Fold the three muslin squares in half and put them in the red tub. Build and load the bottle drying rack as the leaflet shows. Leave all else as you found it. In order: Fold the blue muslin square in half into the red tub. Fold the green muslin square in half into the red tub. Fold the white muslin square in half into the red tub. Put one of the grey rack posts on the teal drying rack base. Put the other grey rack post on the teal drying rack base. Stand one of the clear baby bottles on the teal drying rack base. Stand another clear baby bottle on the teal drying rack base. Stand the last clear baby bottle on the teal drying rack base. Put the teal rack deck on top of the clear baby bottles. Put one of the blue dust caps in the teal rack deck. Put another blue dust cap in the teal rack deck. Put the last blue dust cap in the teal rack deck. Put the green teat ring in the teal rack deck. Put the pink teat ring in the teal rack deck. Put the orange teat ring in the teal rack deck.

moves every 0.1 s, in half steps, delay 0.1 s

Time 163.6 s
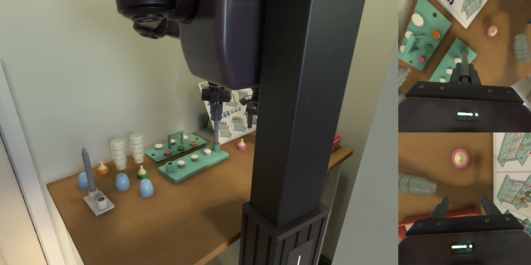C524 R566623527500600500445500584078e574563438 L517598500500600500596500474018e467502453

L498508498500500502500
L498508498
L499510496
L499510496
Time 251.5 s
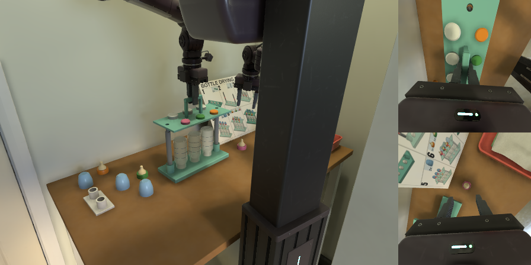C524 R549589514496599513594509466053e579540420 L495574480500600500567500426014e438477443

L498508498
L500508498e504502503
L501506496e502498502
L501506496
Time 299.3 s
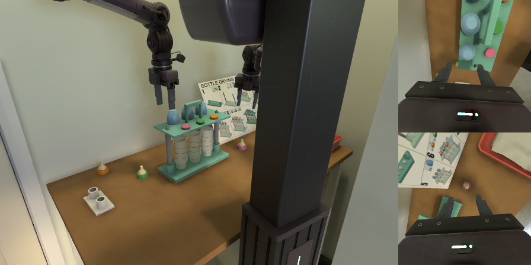C524 R549589514496599513594509466053e579541420 L467574470503600503568500426062e413477419

L426508454506500493500
L428512454506500493500
L435516458507500493500e474494417
L448530467
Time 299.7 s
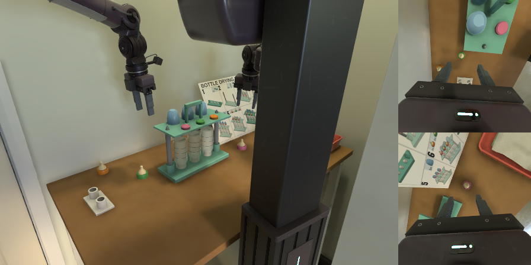C524 R549589514496599513594509466053e579541420 L450576460508599507568500427062e404476398

L460546477503500496500
L475566491
L488578500
L498580502
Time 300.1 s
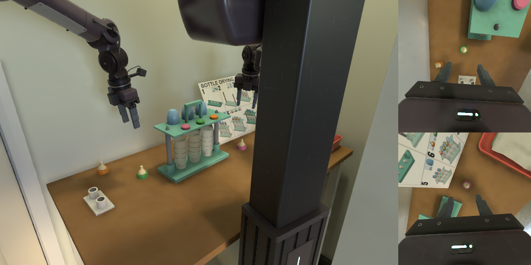C524 R549588514496599513594508466053e579541420 L442588456511599509568499426062e405481395

L502576502e514534530
L504568503502500500500
L505562505
L507558504
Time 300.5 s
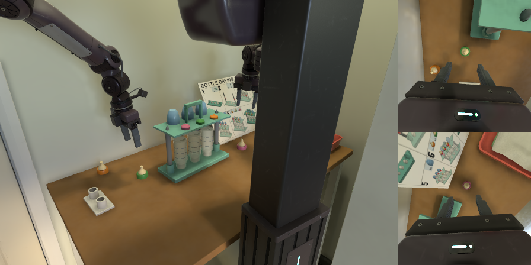C524 R549589514496599513594508466053e579541420 L442605457511599509568500426062e408489401

L507554504
L505548503
L505540503
L505528503
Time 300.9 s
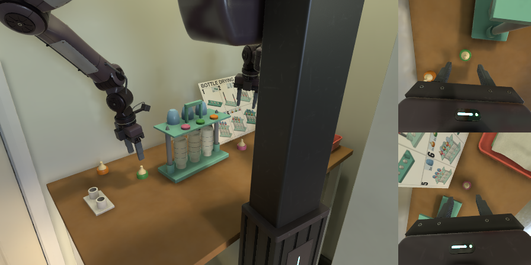C524 R549589514496599513594508466053e579541420 L443617458511599509568500426062e412496404

L504516501
L502506498
hold
hold
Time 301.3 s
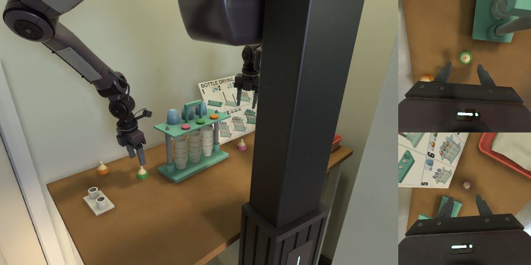C524 R549589514496599513594508466053e579541420 L444621459510599510568500426062e413498405

L502504498
L502512498
L502522498
L505530497500500500497e515516515
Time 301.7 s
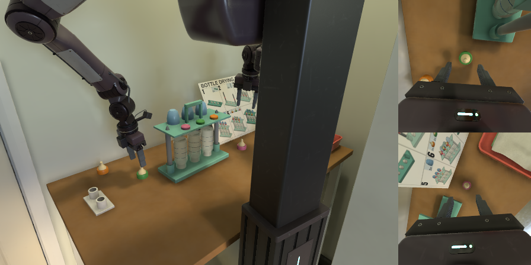C524 R549589514496599513594508466053e579541420 L444624459510599510568500426062e414499406

L505534497e517518516
L504532499502500502495e518520514
L504530499
L504526501500500500500
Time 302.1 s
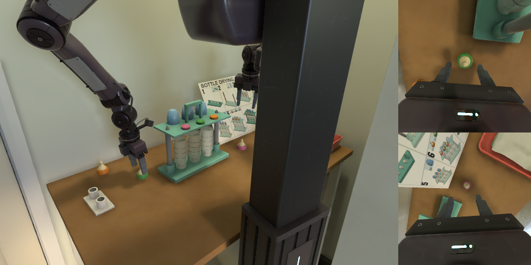C524 R549589514496599513594508466053e579541420 L445631459510599510568501426057e418504409

L504524501
L504520503
L502514500
L502510498
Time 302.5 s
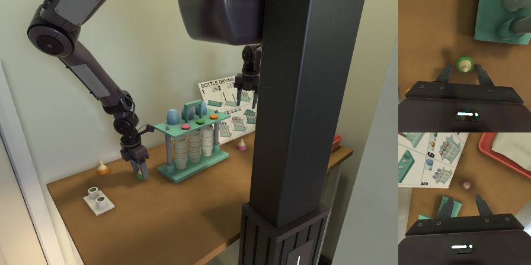C524 R549589514496599513594508466053e579541420 L445636459510599510568500427057e421507410

L502504500500500500497
L500500500
hold
hold
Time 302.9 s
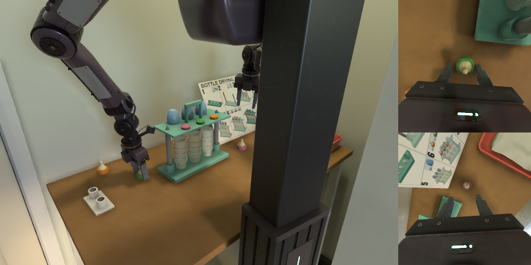C524 R549589514496599513594508466053e579541420 L445637459510599509568500427054e421508411

hold
hold
L502498498500500500477
hold
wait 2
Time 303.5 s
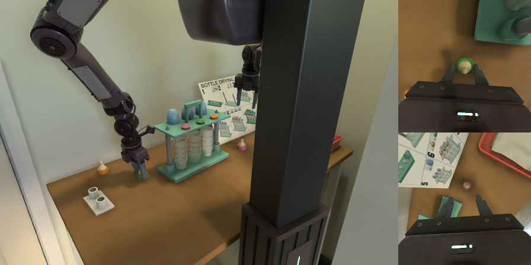C524 R549589514496599513594508466053e579541420 L445637459510599509568500426042e421508410

hold
L500498498
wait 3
L500490498
L498478498
L497462495
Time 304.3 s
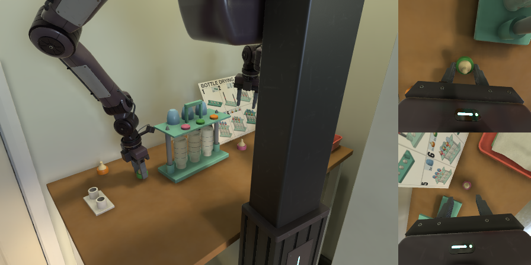C524 R549589514496599513594508466053e579541420 L445635459510599509568500427042e420506410

L497446493
L494430491
L492418488e464448476
L494412489500504500500e466444477
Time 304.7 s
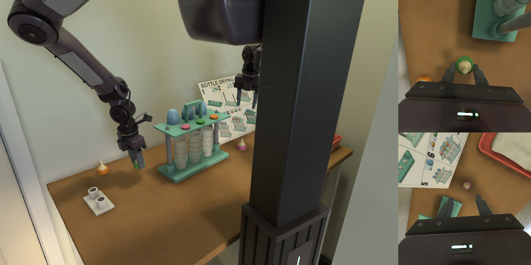C524 R549589514496599513594508466053e579540420 L443620457510599510568500427042e412496404

L497412487500508500500e470446476
L501414486500514500500
L505416485498520500500
L508418483498526500500
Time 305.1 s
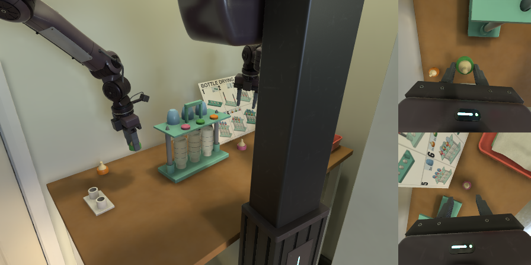C524 R549589514496599513594508466053e579541420 L443600455511599509560501420042e406485397

L510420482500528500500
L512424482500530500500
L513428484498532500500
L519438488498532500500e496464501
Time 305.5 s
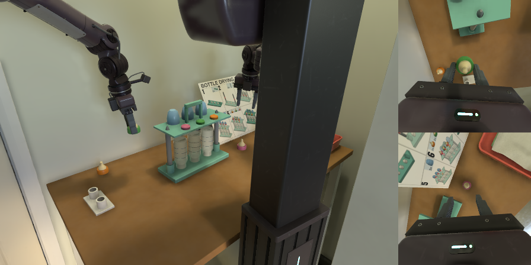C524 R549588514496599513594508466053e579541420 L445583451513599506540501408042e403476392

L526452491500532500500
L534468495500532502500
L539480500500530502500
L542488503500530500500
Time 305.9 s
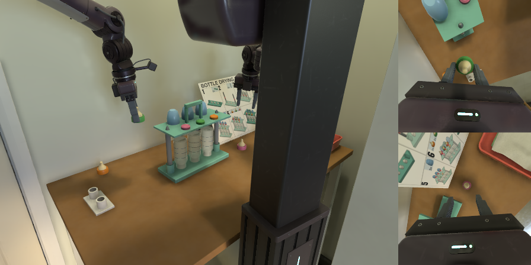C524 R549589514496599513594508466053e579541420 L452575450513599503516501401042e403472395

L544494503498532500500
L544496503500532500500
L544496503500530500500
L545496501500530500500
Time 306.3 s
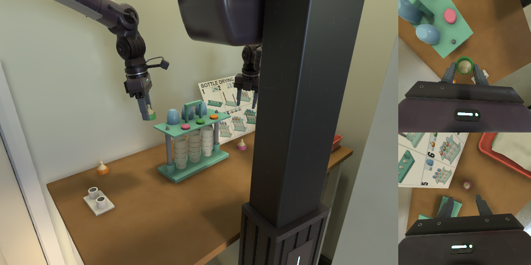C524 R549589514496599513594508466053e579541420 L461574451513599499492500400042e406472404

L545496501500532500500
L544496503500532500500
L544494503500530500500
L544494503500530500500e521492545
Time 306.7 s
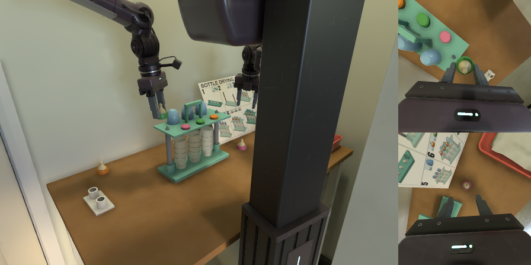C524 R549589514496599513594508466053e579541420 L471574452513599496468500405042e410473414

L544496503500532500500
L543498507500530500500
L542500513500526500500
L543502521500524500500
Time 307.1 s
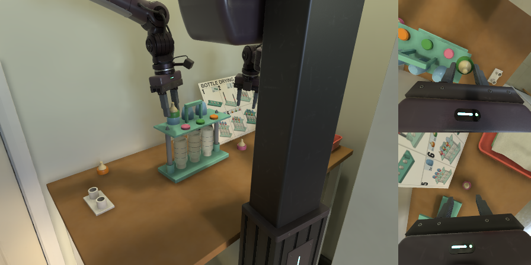C524 R549589514496599513594508466053e579540420 L480573454511599493447500415042e416472424

L544504525500522500500
L544508534500518500500
L545510540502514500500
L544510542502514500500
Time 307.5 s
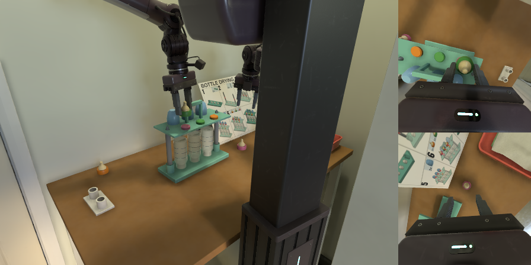C524 R549589514496599513594508466053e579541420 L490575461510599491435500424042e426474435

L543512541500514500500
L537512536500512500500
L530512531502508498500
L522514523502506498500
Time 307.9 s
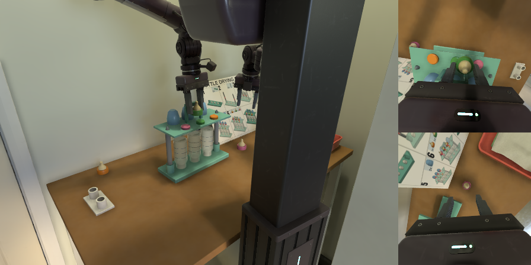C524 R550589514496599513594509466053e579540420 L499578470509599490428500430042e436477442

L513516515500506500500e525502515
L506516509
L501514504
L500512500
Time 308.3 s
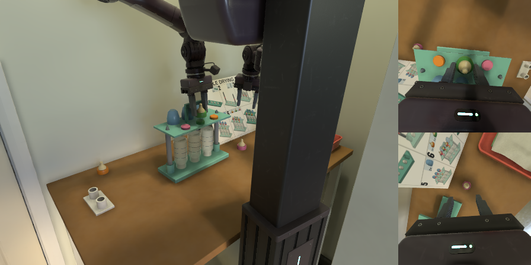C524 R549589514496599513594509466053e579541420 L501582473509599490427500432042e440478445

L498512500
L498508500
L498504498
hold
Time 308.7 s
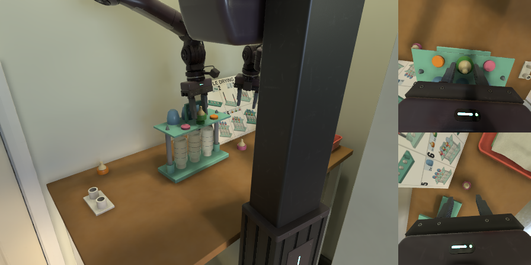C524 R549589514496599513594509466053e579541420 L501584474509599490427500432042e441479445

hold
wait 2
L498500500
L496502499
L496504499
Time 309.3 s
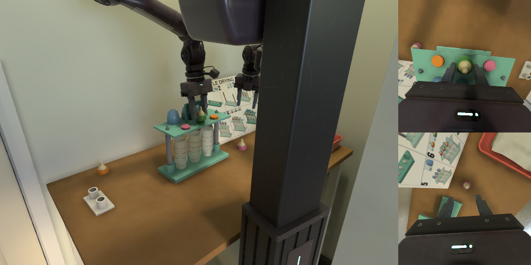C524 R549589514496599513594509466053e579541420 L500585474509599490427500432042e441479445

L496504499
L498506498
L500508498
L501506496
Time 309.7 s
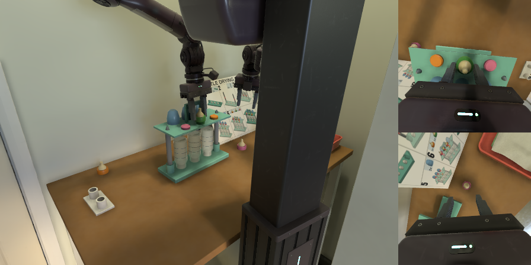C524 R549589514496599513594509466053e579541420 L500586474509599490427500432042e441480445

L501506496
L498508498
L498506498
L498504498
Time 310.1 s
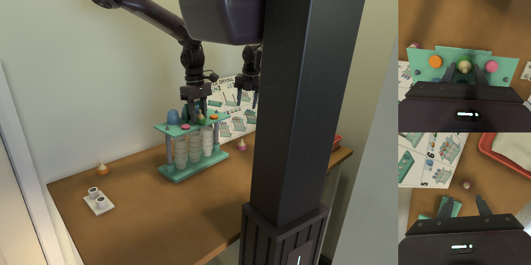C524 R549589514496599513594509466053e579541420 L500588474509599490427500432042e441481445

hold
L501500496
hold
hold
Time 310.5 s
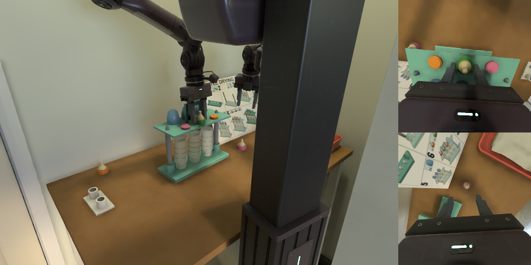C524 R549589514496599513594509466053e579541420 L500589474509599490427500432042e442482445

hold
L498498498500500500512
hold
hold
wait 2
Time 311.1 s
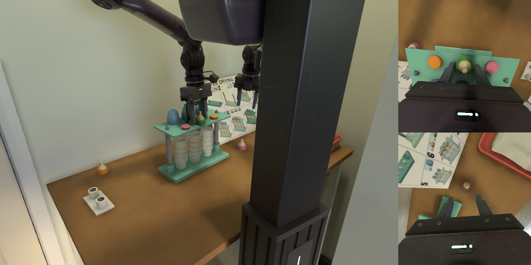C524 R549589514496599513594509466053e579541420 L500588474509599490427500432054e442482445

hold
hold
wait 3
L500492498
L501484496
